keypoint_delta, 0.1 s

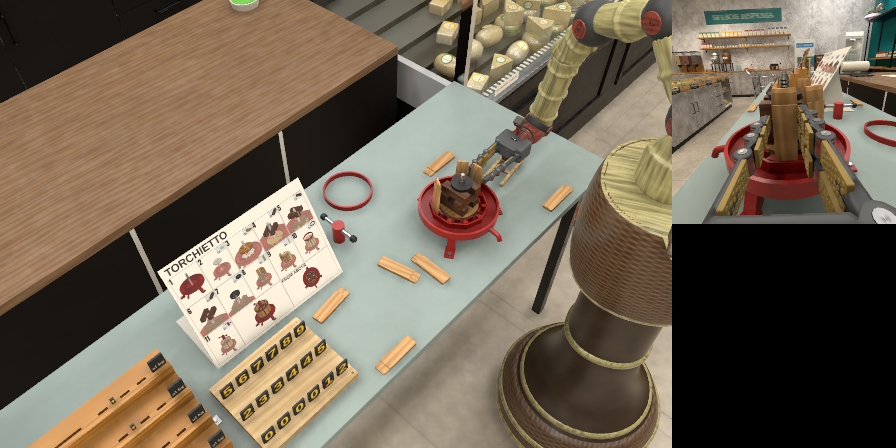R 334 1279 1251, -71 0 -70, -70 -1 71, 35. Base. Camera 1415, -4 76 65, 100 5 0

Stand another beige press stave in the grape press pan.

R504500504 B500500500
